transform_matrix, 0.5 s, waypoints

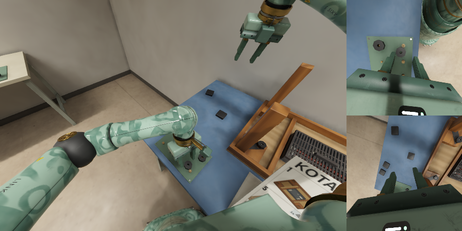R 551 -392 356, 20 -4 -98, -49 -87 -6, 45. L 335 -113 83, -25 -7 -97, -27 96 0, 47. Base. Head -15 50. Camera 195 -21 546, 62 -17 -77, -26 -97 0
right matrix: 0.848 -0.489 0.204 0.551 -0.491 -0.870 -0.044 -0.392 0.199 -0.062 -0.978 0.356; gripper: 0.045
left matrix: -0.929 -0.274 -0.249 0.335 -0.265 0.962 -0.069 -0.113 0.258 0.002 -0.966 0.083; gripper: 0.047
base: 0.000 0.000 0.000
head: -0.263 0.871

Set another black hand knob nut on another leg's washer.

right matrix: 0.848 -0.489 0.204 0.551 -0.491 -0.870 -0.044 -0.392 0.199 -0.063 -0.978 0.356
left matrix: -0.941 -0.232 -0.247 0.331 -0.222 0.973 -0.066 -0.123 0.256 -0.007 -0.967 0.065
